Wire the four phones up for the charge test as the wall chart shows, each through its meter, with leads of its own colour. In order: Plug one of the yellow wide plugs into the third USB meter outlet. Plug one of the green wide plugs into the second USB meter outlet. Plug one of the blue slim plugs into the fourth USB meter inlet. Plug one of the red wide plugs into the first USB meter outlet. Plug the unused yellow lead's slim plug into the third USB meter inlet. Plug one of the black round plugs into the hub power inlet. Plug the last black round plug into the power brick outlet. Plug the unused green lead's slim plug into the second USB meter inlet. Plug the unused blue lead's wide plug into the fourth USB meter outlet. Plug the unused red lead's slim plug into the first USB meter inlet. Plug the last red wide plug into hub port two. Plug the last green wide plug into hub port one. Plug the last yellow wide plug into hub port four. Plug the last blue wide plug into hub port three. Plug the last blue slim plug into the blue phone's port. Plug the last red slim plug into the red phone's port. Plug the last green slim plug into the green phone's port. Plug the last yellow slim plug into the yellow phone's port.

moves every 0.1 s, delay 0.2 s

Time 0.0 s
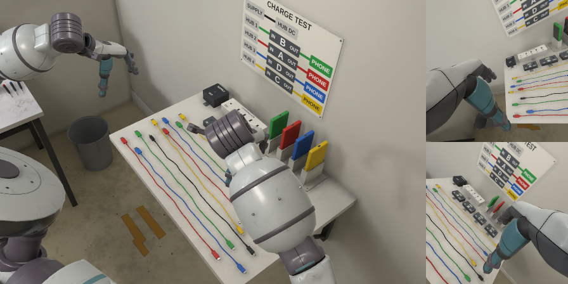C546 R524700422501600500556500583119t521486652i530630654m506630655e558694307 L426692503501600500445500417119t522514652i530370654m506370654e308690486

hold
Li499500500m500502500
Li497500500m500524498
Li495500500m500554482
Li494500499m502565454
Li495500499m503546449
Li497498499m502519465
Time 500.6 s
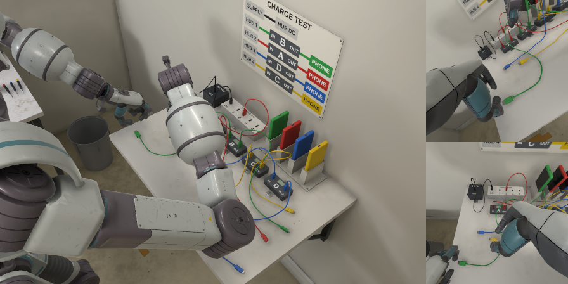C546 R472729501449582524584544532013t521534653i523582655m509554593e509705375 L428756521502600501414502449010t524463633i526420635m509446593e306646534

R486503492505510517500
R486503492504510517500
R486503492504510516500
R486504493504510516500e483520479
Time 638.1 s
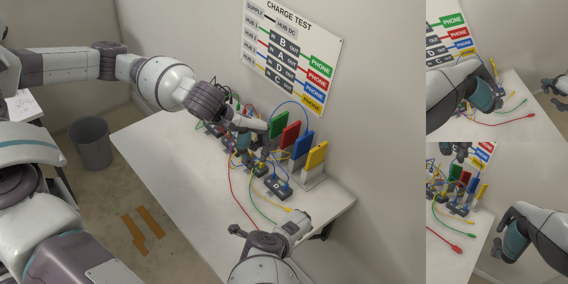C546 R557745392521596520574471561008t524538633i526577635m509554593e515639268 L534713436521591464417497444006t522461652i523422654m509446591e414686516

R479520517490509511500 L491524498482501489500
R480520516490508511500 L492524498482501489500e455531498
R481519515490508511500 L492525497481502489500e457529496
R487512510493506507500 L493524496481502489500e459529492
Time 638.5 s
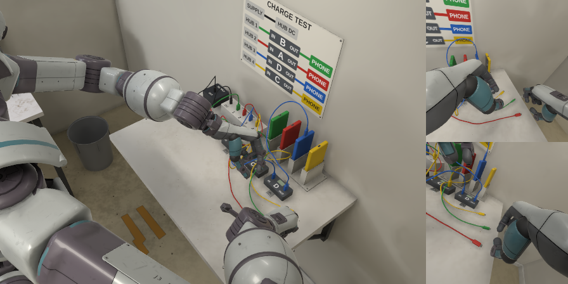C546 R548754398507600506584491553008t524538633i526578635m509554593e525640283 L531723434532576443416495446011t522464653i523420655m508445593e397699516

R494506505 L492525497482501490500e462529489
L494516497488500492500e474520491
L497508498494500496500
hold
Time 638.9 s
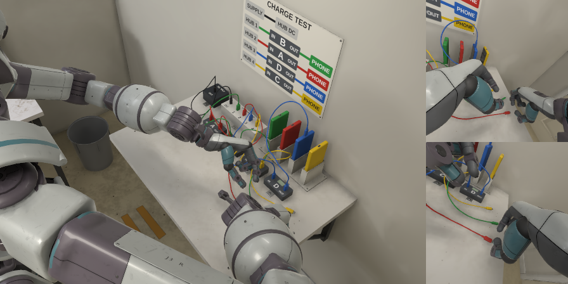C546 R544757401501600499587500549008t524538633i526578635m509554593e528641290 L529730433539558428414495449011t522464653i523420655m508445593e385707514

R501500500
hold
hold
hold
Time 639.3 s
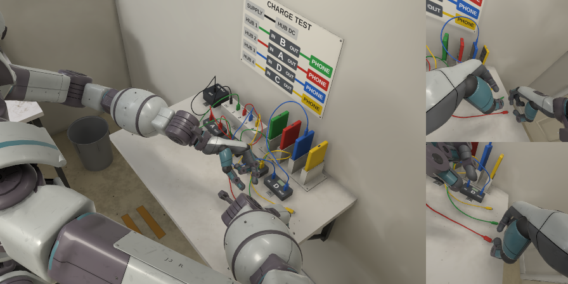C546 R544757400501600499587500549008t524538633i526578635m509554593e528641290 L528731432540555427414495450011t522464653i523420655m508445593e382709513

hold
R500512500 L502507495
R501522500500499501500 L505514491
R501527499e503510509 L506519488
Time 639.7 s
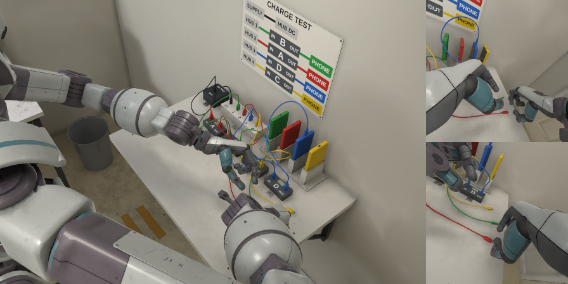C546 R544758400501600499587499549008t524538633i526578635m509554593e528641290 L528731432540555427414495450011t522464653i523420655m508445593e383710512

R502521500e503508508 L507516490
R500516501e502507507 L504510493500499500500
R499512499e501506504
R500505500e501501502
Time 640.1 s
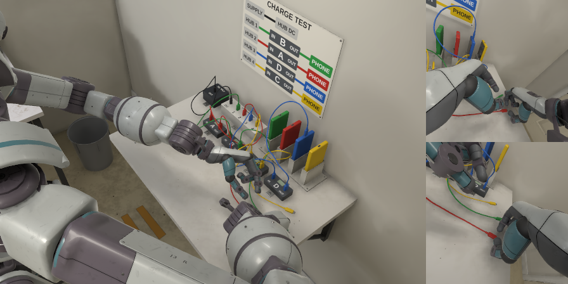C546 R545767401500600499587500550008t524538633i526578635m509554593e529644293 L531738427540555426414495450011t522464653i523420655m508445593e384713508

hold
hold
L500500500
hold
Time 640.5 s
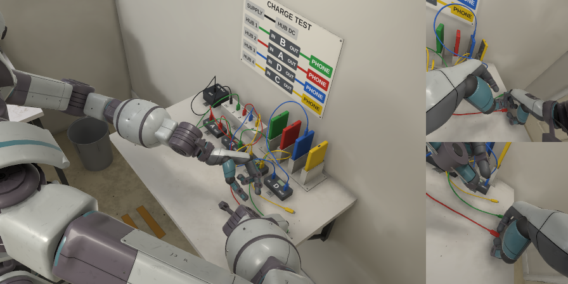C546 R545769400500600499587500550008t524538633i526578635m509554593e530646295 L531738428540555427414495449011t522464653i523420655m508445593e384715507

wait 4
Rt500503500i500497500
Rt500504500i500495500
Rt500504500
Rt500503500i501495500
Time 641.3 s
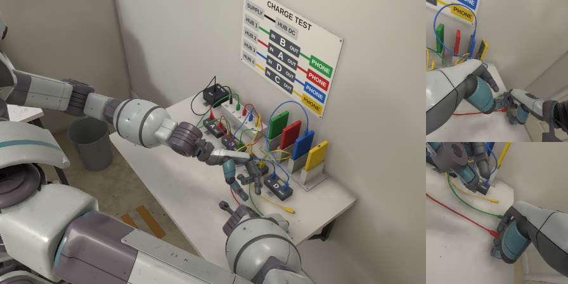C546 R545769400500600499587500550007t524538633i526578635m509554593e530646295 L531738427540555427414495449011t522464653i523420655m508445593e384715507

Rt500503500i501495500
Rt500503500i501495500
Rt500499500i500500499
Rt500502498i500498498m500500498
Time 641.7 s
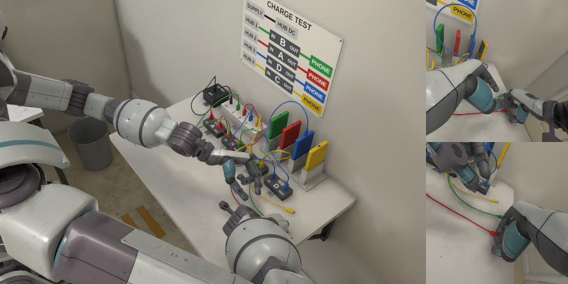C546 R545769400500600499587500550000t524543634i527571636m509554593e530646295 L531738427540555427414495449011t522464653i523420655m508445593e384715507

R500498500m500500496
R500493500t500503498i500497499e497501494
R500489500504500502500t501503499i501496499m500500496e492503484
R499488500509501505500t501504499m500500496e488502475
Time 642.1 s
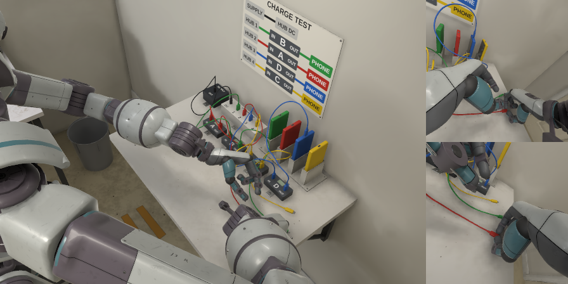C546 R544769400500600499587500550000t524543633i527571635m509555591e530646295 L531738427540555427414495449011t522464653i523420655m508445593e384715507

R499488500513501507500t501505498i501495498m500500496 L503508493
R499487501514500508500t501506498i501495498m500500496 L509520483
R499489501515500508500t501507497i501494497m500500497 L513530475
R500490501515500509500 L514530476e512517475
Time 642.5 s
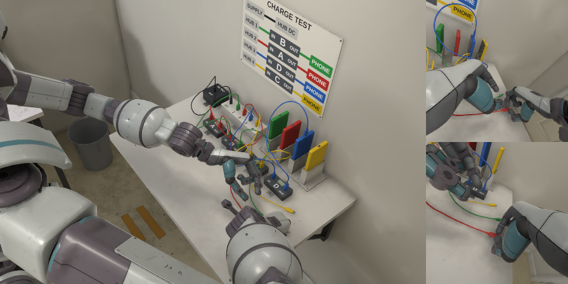C546 R544763401493599512587500549000t524543633i528570635m509555586e525646284 L532740426540555427414495449011t522464653i523420655m508445593e386717504

R500491500512500507500t501508497i501492496m500501497 L510521483
R500494500 L504510492
R499499500502500501500
Rt501509496m500500498
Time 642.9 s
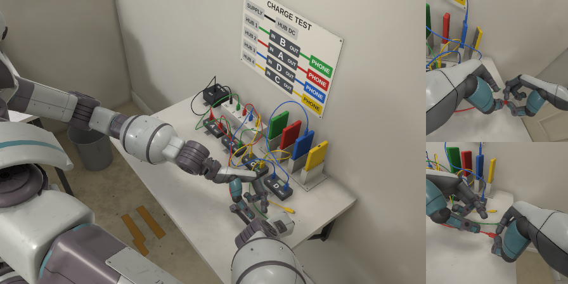C546 R543759402483594529587500549000t524543633i527570636m509555582e521645278 L536751417540555427414495449011t522464653i523420655m508445593e389722497

hold
hold
hold
hold
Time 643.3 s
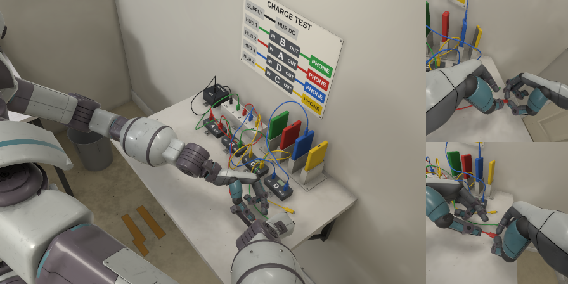C546 R543759402483594529587500549000t524543634i527570636m509556580e521645278 L536751418540555427414495449011t522464653i523420655m508445593e389722497

L500500500
hold
hold
R500500501
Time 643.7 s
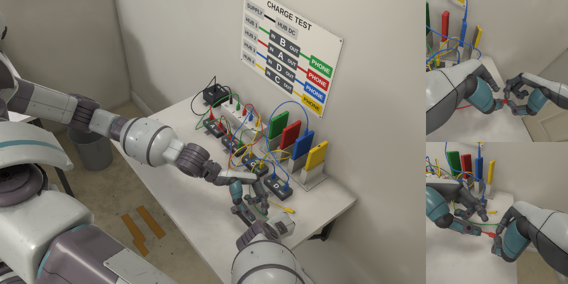C546 R543759402483594529587500549000t524543634i527570636m509556579e521645277 L536751417540555427414495449011t522464653i523420655m508445593e389722496

hold
hold
hold
L501509495496498498500
L501517489493496496500
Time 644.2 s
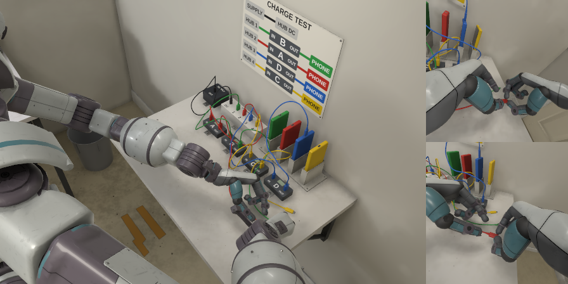C546 R543759403483594529587500549000t524543634i527570636m509556579e521645278 L536751417540555427414495449011t522464653i523420655m508445593e389722496

R500501500 L502521485494496497500
L505513487497497498500
L506508489
L504507492
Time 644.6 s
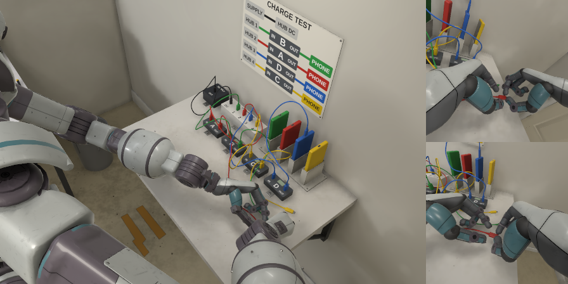C546 R543759403483594529587500549000t524543634i527570636m509556579e521646278 L537756413545548425416494446011t522464653i523420655m508445593e386729489

hold
hold
hold
hold
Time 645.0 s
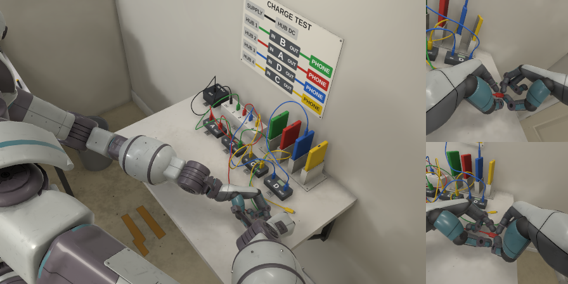C546 R543759403483594529587500549000t524543634i527570636m509556579e521645278 L539758411546548425416494445011t522464653i523420655m508445593e387731484

hold
L501501500500504498500t500496500i500503500
L502501501501507497500t500495500i500504500
L502501503501506498500t500495500i501504500
Lt500496500i501504500
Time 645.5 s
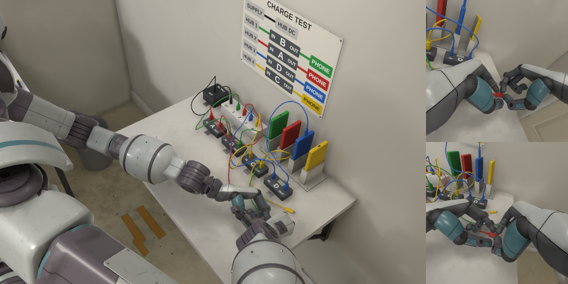C546 R543759403483594529587500549000t524543634i527570636m509556579e521645278 L539758410543547423414497449007t522461653i523422655m508445593e388729487

L500500500t500496500i501504500
Lt500496500i500504500
Lt500496500i500504500
Lt500497499i500503499
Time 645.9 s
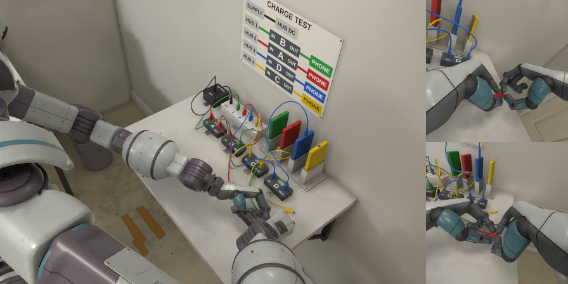C546 R543759403483594529587500549000t524543634i527570636m509556579e521646278 L539759411542547423413497451001t522457653i524426655m508445593e390727489

Lt501490497i502510497m500500497
Lt501484495i502515495m500501496
Lt502483494i503517494m500500496
Lm500500496
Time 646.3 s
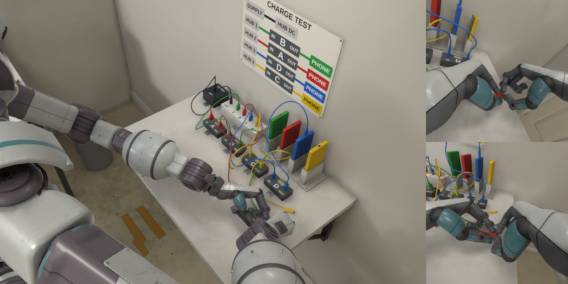C546 R543759403483594529587500549000t525543634i527570636m509556579e521645278 L539759411542547422413497451000t522455653i524428655m508445590e390727489

Lt502484495m500500496
Lm500500496
Lt504485495m500500497
Lt505485495
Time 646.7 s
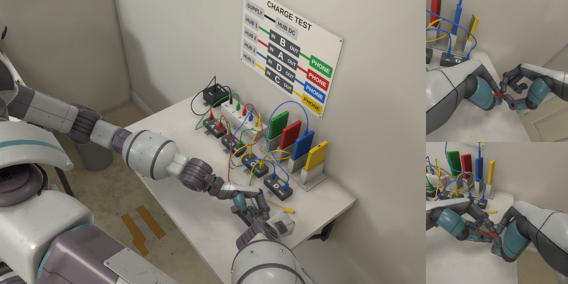C546 R543759403483594529587500549000t525543634i527570636m509556579e521645278 L539759411542547423413497451000t522455653i525428655m509445586e390727489

Lt506485495
Lt506485495
hold
hold
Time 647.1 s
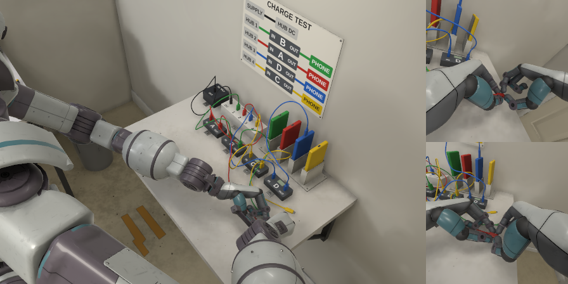C546 R543759403483594529587500549000t525543634i527570636m509556579e521645278 L539759411542547423413497451000t523455653i525428655m509445584e390727489

hold
hold
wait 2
Rt500504498i501495498
Rt500499500i500499500
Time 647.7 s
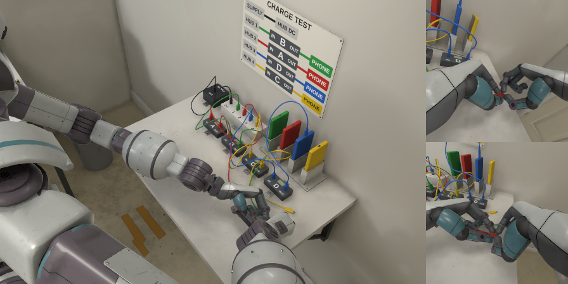C546 R543759403483594529587500549000t524543634i527570636m509556579e521645278 L539759411542547422413497451000t524455653i525428655m509445584e390727489

Ri500501500
Rt500499500
Rt500499500i500502500
Rt500498500i500502500
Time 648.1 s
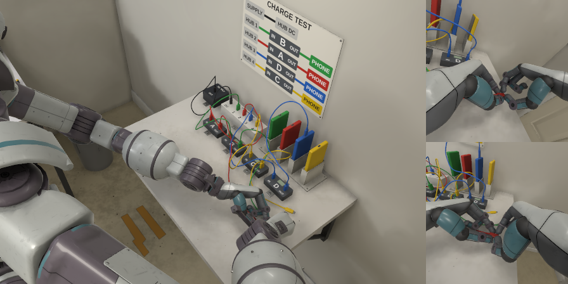C546 R543759403483594529587500549000t524543634i527571636m509556579e521645278 L539759411542547422413497451000t525455653i525428655m509445584e390727489

Rt500495500i499506500m500500501
Rt500493500i498510499m500499506
Rt500496500i499507499m500500507
Ri500503500m500500507
